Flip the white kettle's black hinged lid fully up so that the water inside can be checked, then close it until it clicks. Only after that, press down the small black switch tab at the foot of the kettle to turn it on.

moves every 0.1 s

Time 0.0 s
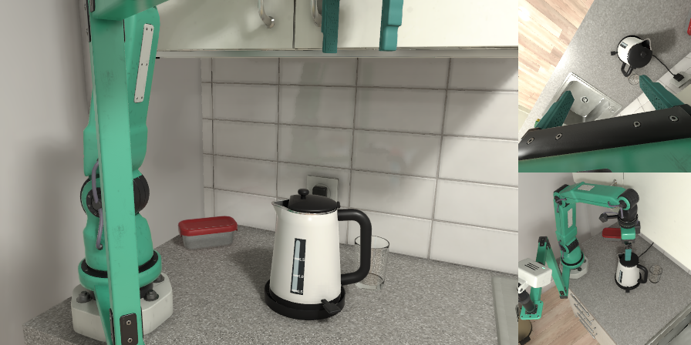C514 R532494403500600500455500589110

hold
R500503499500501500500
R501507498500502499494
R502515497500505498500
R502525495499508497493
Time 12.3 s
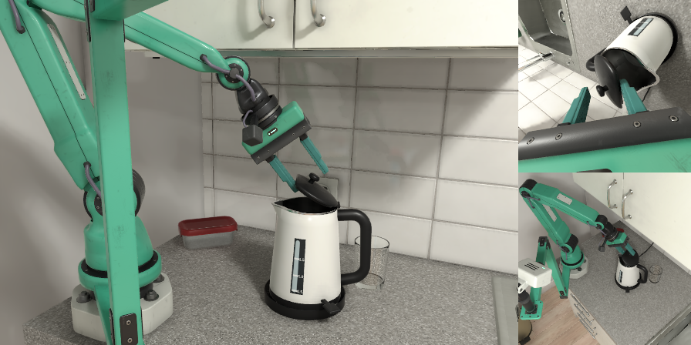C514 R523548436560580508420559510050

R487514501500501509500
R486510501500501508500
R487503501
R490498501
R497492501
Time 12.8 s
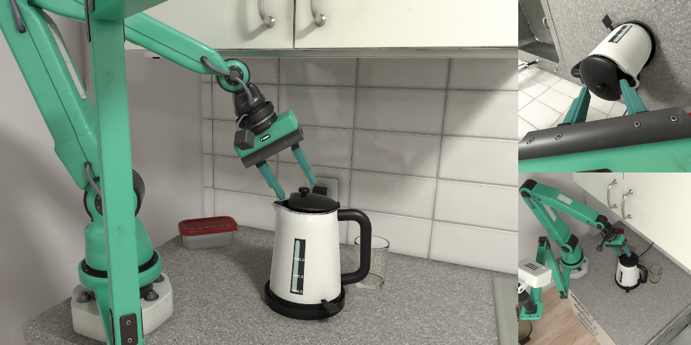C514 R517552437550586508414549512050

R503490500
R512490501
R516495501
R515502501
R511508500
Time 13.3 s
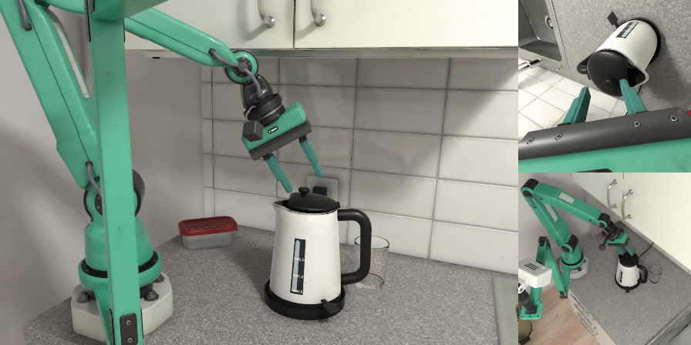C514 R521550437550586508413549512050

R505513499
R502516499
R499515499
R498512499
R498511499
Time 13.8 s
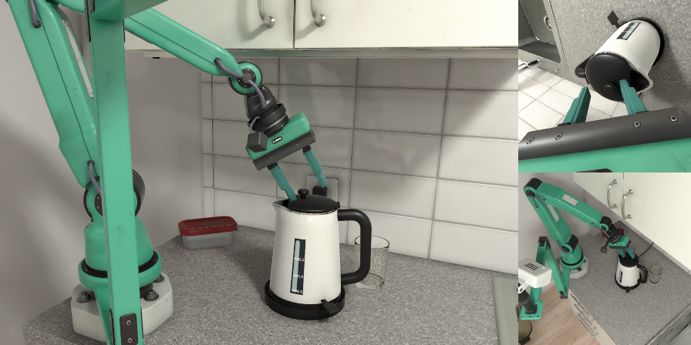C514 R522554437550586507414549512050

hold
hold
hold
R500504498
R500498497
R502493493500502500500
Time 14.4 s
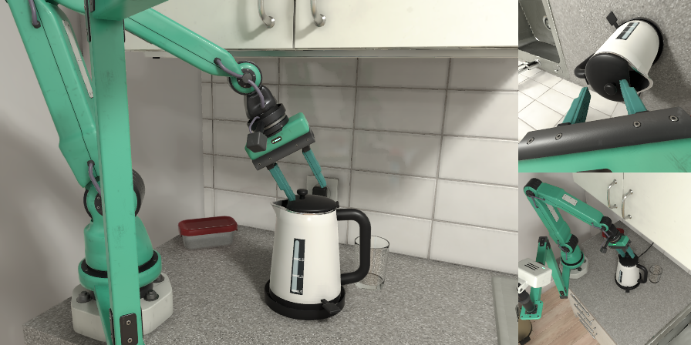C514 R522554437549587507413548512050

R505489487500505501510
R510486476501512503500
R515485466503518505524
R518490459505524508500
R518499456506527511510
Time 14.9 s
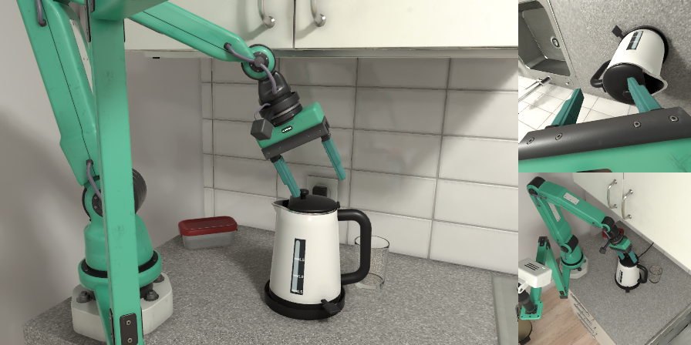C514 R526549429546589502414544526074

R516509457507529513500
R515517460508530513500
R513525463508530514500
R512533466508529514500
R510542469507528514500
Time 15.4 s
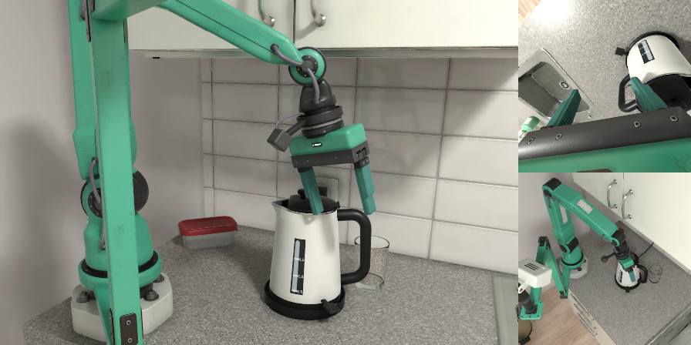C514 R534556411525597496430521569084

R508550473507528514500
R505558480506525514500
R503562486505521512500
R501561493503516509500
R499556498502511507500
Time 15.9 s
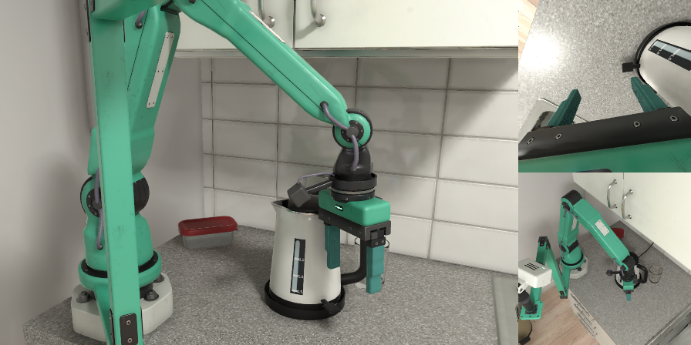C514 R536581402504600499457503590084

R498543501501506504500
R498529502501503503500
R499515502
hold
hold
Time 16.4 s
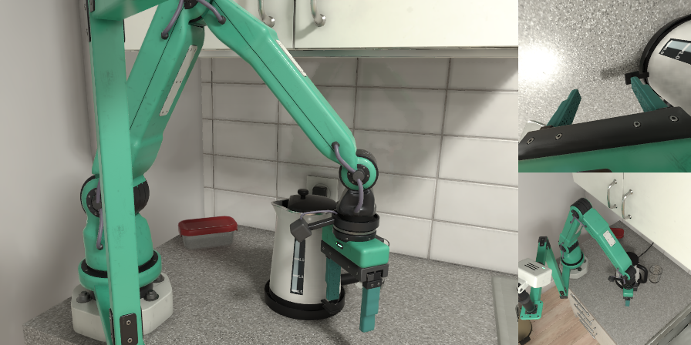C514 R535593403500600500462500593084

hold
R501504499
R501509499
R501513499
R500514500
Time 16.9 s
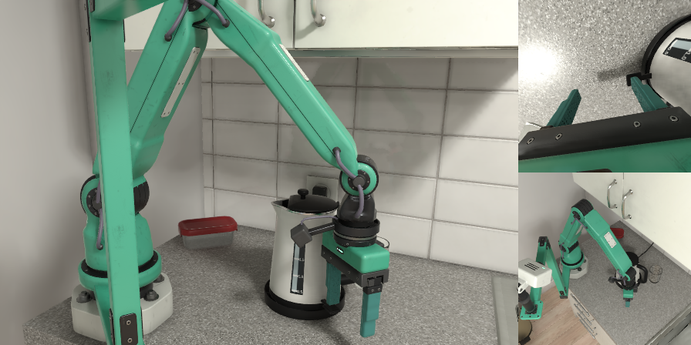C514 R536595403500600500462500593084

R500513500
R500511500
R500507500
hold
hold
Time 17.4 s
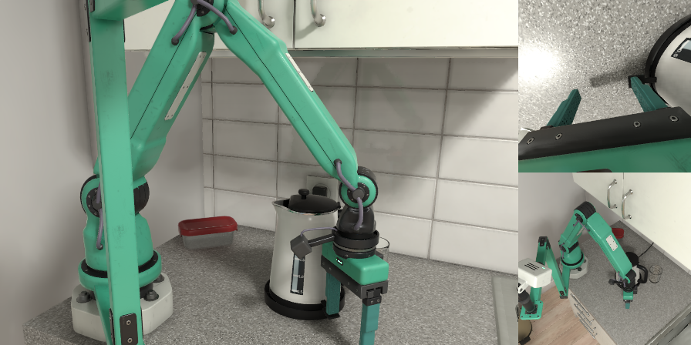C514 R536599403500600500462500593084

R500493500
R500484499
R501471498500501499500
R502462497
R503456495500502500500
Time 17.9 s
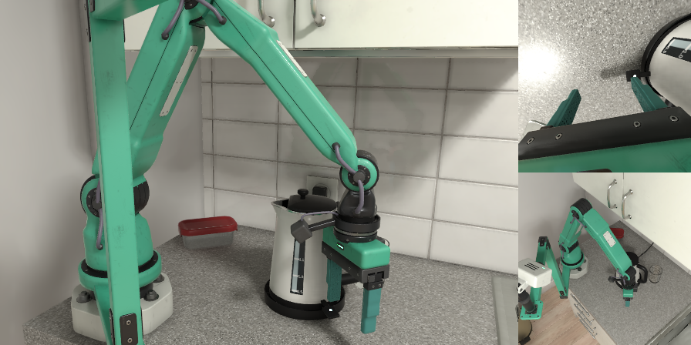C514 R536593402500600500462500593084

R503456493
R503463492500502500500
R502471493
R501483495500501500500
hold
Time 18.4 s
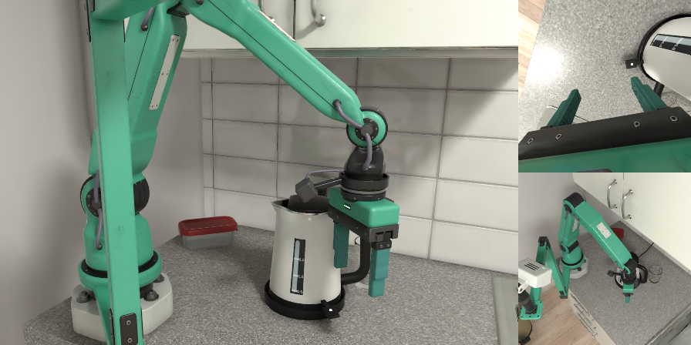C514 R537577400500600500465500594084

hold
hold
hold
hold
hold
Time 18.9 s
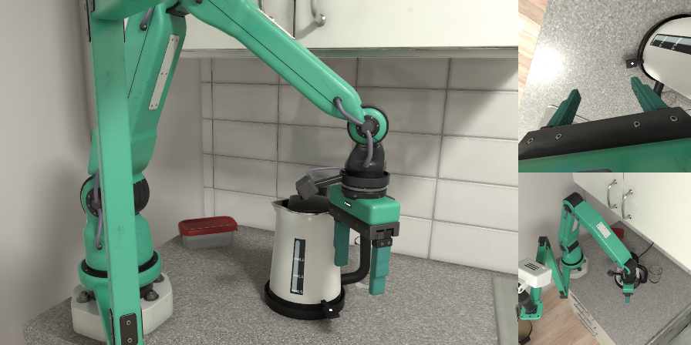C514 R537576399500600500465500594084

hold
hold
hold
hold
hold
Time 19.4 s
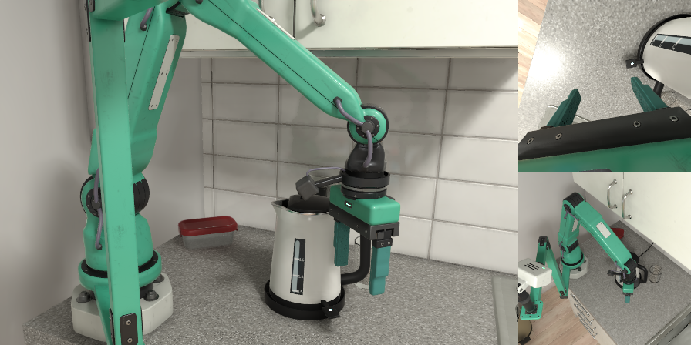C514 R537576399500600500465500594084

done
